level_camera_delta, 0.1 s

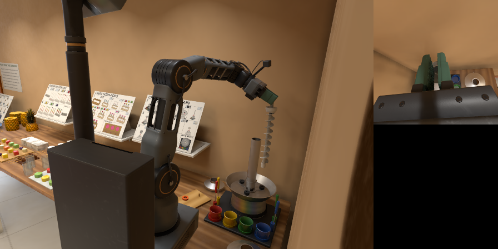R 336 139 866, 78 49 -38, -45 1 -90, 10. Base. Camera 727, 1 28 96, 100 -4 0

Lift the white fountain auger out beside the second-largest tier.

R490543455500523501490 B500500500
